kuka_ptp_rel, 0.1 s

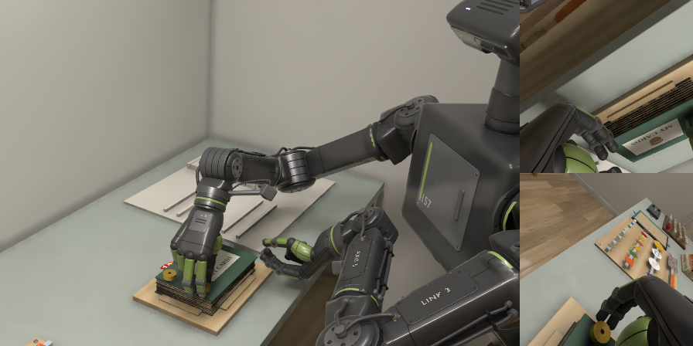R joints 49 31 -45 101 66 -75 -12, 493 -75 915, 1 4 -100, 48 88 4, 24, tips 14 27 124, 24 66 125, 6 65 125, -10 41 58, -22 40 52. L joints 60 6 -97 124 8 -86 -95, 359 -143 938, 82 -57 0, 6 10 99, 14, tips 15 -32 124, 24 -61 125, 6 -61 125, -10 -40 66, -22 -40 59. Torso joints 413. Base. Camera 567 738 1528, -18 -89 -42, -98 17 7

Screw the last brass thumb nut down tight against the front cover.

R: PTP_REL {A1 2.26, A2 -1.72, A3 -0.73, A4 -5.57, A5 6.26, A6 -4.01, A7 -13.08}
R: GRIP(24.5)
R: SET_ring({ring_x 0.0, ring_y -1.1, ring_z -0.6})
R: SET_little({little_x 0.2, little_y 1.0, little_z 2.2})
L: GRIP(14.4)
